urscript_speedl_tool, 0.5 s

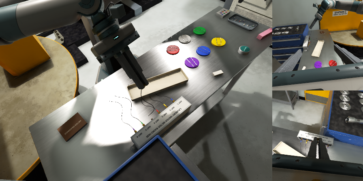R -20 383 271, 46 74 -49, -73 0 -69, 7. L 298 307 615, -72 38 -58, -64 -5 77, 128. Camera 600, -8 84 54, 100 10 0

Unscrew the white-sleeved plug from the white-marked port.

speedl(in_tool([0.018, -0.175, -0.040, 0.15, 0.05, -0.16]), a=5) # right
rq_move(254) # right
speedl(in_tool([0.000, 0.000, 0.000, 0.00, 0.00, 0.00]), a=5) # left
rq_move(0) # left
